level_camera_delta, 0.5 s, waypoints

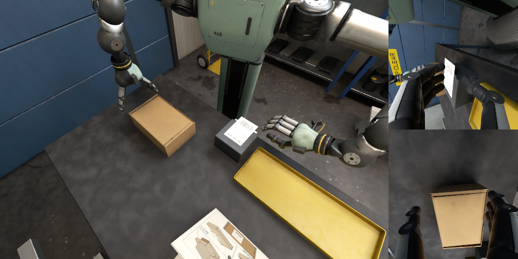R -250 490 504, 1 100 1, 70 -1 72, 126, tips 0 -76 145, 23 74 147, 0 74 147, -23 74 146. L 246 530 352, -65 44 62, 32 90 -31, 34, tips 0 27 145, 23 -25 147, 0 -25 147, -23 -25 146. Base. Camera 632, -4 82 57, 100 5 0

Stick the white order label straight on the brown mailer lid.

R500500500t500500500i500500500m500500500r500500500 L479515521500500500490t500495500i500505500m500505500r500504500 B500500500
